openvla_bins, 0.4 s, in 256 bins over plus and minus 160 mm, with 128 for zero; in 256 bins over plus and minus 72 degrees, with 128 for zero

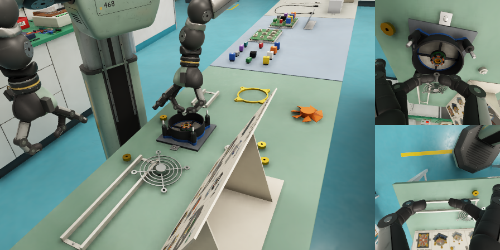R -337 44 734, 7 83 55, 44 -52 73, 40, tips 0 -30 129, 23 103 129, 0 28 131, -23 102 129. L -5 -39 965, -8 96 28, 92 17 -34, 5, tips 0 10 128, 23 -99 132, 0 -13 130, -23 -98 133. Base. Camera 573, -8 -84 -54

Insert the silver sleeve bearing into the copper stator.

128 128 128 128 128 128 81 128 128 128 128 128 128 128 128 128 128 128 128 140 113 115 131 95 132 3 128 128 128 128 128 128 128 128 128 128 128 128 128 128 128
